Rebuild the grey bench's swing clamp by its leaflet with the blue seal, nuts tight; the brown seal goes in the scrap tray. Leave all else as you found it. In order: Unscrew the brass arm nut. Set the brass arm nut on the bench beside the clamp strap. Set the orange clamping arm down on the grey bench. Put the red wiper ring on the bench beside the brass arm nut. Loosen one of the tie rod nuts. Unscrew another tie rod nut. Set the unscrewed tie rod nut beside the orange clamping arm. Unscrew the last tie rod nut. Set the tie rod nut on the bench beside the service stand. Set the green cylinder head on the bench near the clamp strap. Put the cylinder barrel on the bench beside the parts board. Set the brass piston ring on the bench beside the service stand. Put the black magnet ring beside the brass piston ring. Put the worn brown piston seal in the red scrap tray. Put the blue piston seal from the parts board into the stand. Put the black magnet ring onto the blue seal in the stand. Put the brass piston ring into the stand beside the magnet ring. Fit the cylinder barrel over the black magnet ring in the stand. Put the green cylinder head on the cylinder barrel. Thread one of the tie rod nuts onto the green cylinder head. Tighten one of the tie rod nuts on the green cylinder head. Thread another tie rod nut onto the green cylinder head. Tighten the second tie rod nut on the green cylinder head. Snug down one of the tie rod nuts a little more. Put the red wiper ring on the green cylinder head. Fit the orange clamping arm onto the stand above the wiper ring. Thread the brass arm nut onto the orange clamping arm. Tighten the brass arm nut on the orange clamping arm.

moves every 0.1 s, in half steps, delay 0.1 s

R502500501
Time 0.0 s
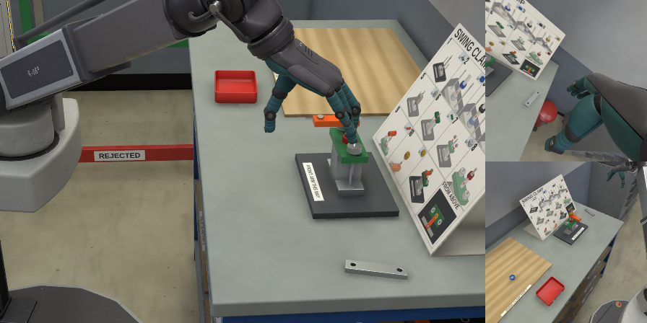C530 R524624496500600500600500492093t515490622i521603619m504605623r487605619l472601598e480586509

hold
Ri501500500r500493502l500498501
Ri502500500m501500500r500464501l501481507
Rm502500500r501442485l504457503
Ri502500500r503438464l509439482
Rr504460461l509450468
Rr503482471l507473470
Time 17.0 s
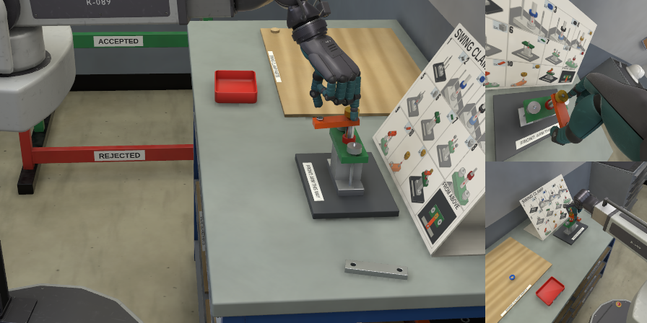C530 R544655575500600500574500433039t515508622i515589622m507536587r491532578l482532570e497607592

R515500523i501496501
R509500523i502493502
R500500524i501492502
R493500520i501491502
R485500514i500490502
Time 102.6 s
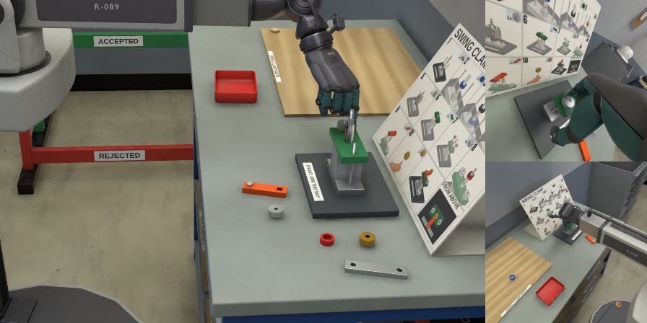C530 R548667591500600500557500418041t515509622i514593621m507536587r492531578l482532570e505617610

R496500520i501490502
R485500514i500490501
R479500506i499490501
R476500500i498490501
R474502491
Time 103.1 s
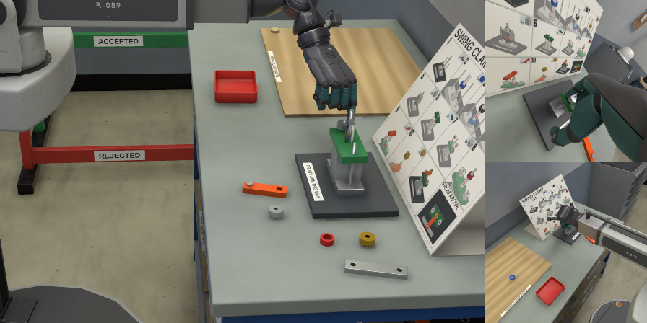C530 R546667595500600500558500418039t515508622i520588623m507536587r492531578l482532570e501617613

R474502481i495495500
R481500476i497501499
R491500474i498504499
R499500470i499506499
R506500471i500508499
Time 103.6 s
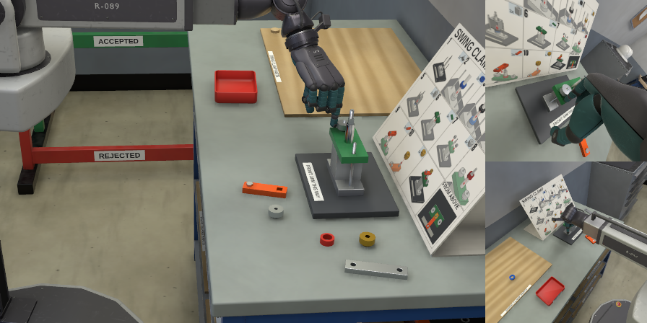C530 R541667591500600500557500418034t515509622i515578623m507536587r492531578l482532570e497617610

R517502480i500507499
R525502490i501505500
R525500505
R521500515
R518500518
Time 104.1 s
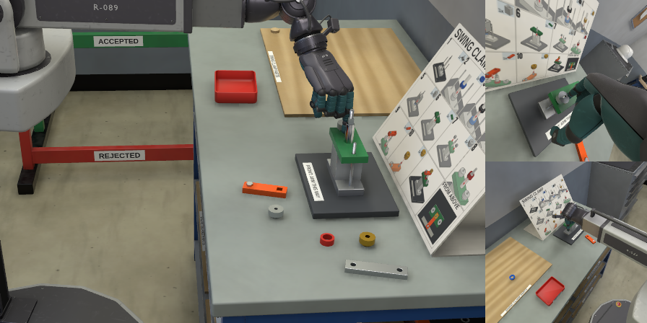C530 R545667588500600500557500418040t515509622i514591622m507536587r492531578l482532570e503617608

R516500519i502495501
R511500520i502493501
R505500522i501492501
R495500522i501491501
R485500514i500491501
